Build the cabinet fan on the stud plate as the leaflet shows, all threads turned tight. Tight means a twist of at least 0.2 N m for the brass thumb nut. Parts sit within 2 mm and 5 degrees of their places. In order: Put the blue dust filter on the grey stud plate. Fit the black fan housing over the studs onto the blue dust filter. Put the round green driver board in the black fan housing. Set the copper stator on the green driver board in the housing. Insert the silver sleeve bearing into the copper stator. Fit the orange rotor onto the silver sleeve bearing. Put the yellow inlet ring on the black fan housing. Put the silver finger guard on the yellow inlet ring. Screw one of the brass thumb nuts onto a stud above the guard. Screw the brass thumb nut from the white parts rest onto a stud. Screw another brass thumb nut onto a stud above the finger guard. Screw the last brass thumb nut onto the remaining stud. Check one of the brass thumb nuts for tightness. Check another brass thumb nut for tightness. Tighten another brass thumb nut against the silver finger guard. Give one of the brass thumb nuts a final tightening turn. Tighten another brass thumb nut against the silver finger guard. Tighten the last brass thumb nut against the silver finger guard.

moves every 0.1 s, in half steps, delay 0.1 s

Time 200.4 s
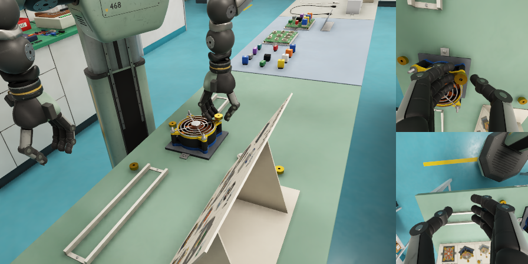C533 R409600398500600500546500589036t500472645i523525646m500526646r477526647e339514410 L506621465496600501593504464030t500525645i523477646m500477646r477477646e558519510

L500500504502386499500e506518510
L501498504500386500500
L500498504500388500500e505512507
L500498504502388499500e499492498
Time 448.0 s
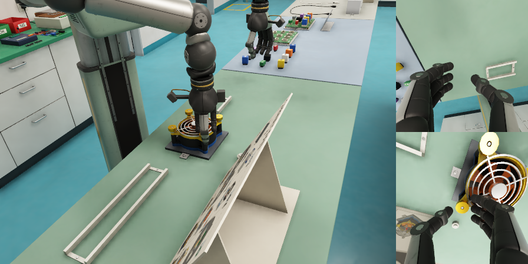C533 R497621440500600504504496600034t500473645i523525647m500525647r477525646e429520428 L547600540500600500427500431034t500527645i523475647m500475647r477475646e546515611

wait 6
Rt500501500i500498500m500498500r500499500
Rt500505500i500495500m500495500r500496500
Rt500508500i500492500m500492500r500492500
Rt500511500i500490500m500490500r500490500
Rt500504500i500499500m500499500r500499500
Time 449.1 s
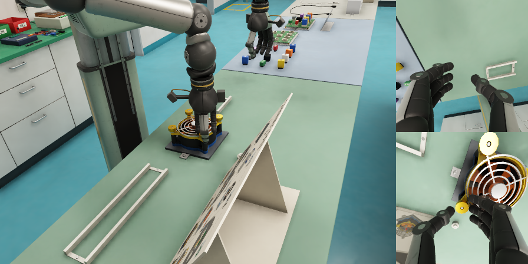C533 R497621440500600504504496600024t500478645i523520647m500520647r477520646e429520428 L547601540500600500427500431034t500527645i523475647m500475647r477475646e546515611

Rt500506498i500497499m500496499r500498499
Rt500512495i500495498m500493497r500495498
Rt500518492i500490497m500489496r500491497
Ri500492497m500489496
R497496503500502500500t500517493i500493498m500486496r500494499
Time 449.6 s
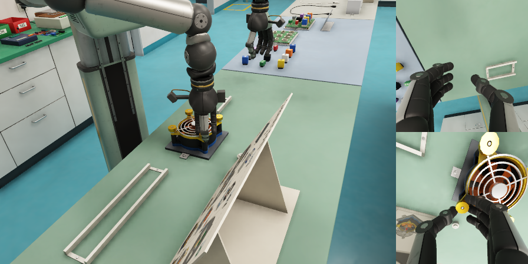C533 R497621440500600503504497600017t500483644i523513645m500518647r477513645e429520428 L547601540500600500427500431034t500527645i523475647m500475647r477475646e546515611

R495496504500506500500m500485495r500496499e503496501
R497496503500516500500e503498501
R496496501500530500500
R496498501500538500500m500485495
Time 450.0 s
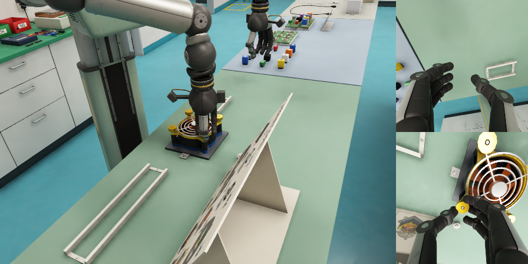C533 R497621440500600503510497599016t500484644i523511645m500518647r477508643e429520428 L547600540500600500427500431034t500527645i523475647m500475647r477475646e546515611

R496498501500544500500
R496496501500544500500
R496496501500544500500
R497498503500528500500
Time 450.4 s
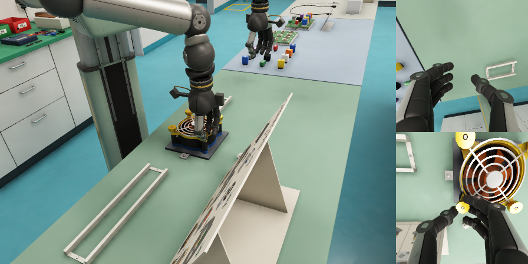C533 R497621440501600503539497592016t500484644i523511645m500518647r477507643e428522427 L547600540500600500427500431034t500527645i523475647m500475647r477475646e546515611

hold
hold
R497496503500526500500e502500499
R494496502500548500500e500490500
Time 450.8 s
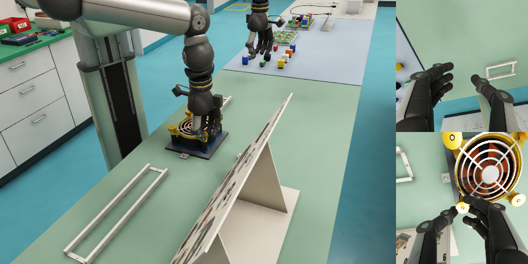C533 R496621439501600503550497587016t500484644i523511645m500518647r477507643e427523427 L547600540500600500427500431034t500527645i523475647m500475647r477475646e546515611

R494498502500552500500
R497496503500546500500
R497496503500530500500
hold
